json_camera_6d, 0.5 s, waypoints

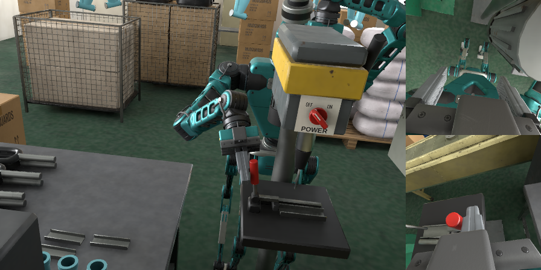R 100 101 847, 9 89 -45, -99 12 4, 0. L 352 -219 1108, -8 91 41, -99 -11 5, 94. Camera 525, 8 -91 -41
{"right": {"position": [0.100, 0.101, 0.847], "rotation": [-0.091, -0.444, -0.892, -0.992, 0.124, 0.039], "gripper": 0.000}, "left": {"position": [0.352, -0.219, 1.108], "rotation": [-0.093, 0.404, -0.910, -0.993, -0.108, 0.054], "gripper": 0.094}}

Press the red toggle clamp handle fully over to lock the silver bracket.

{"right": {"position": [0.121, 0.100, 0.845], "rotation": [-0.090, -0.443, -0.892, -0.991, 0.125, 0.039], "gripper": 0.000}, "left": {"position": [0.352, -0.219, 1.108], "rotation": [-0.093, 0.404, -0.910, -0.993, -0.109, 0.053], "gripper": 0.094}}
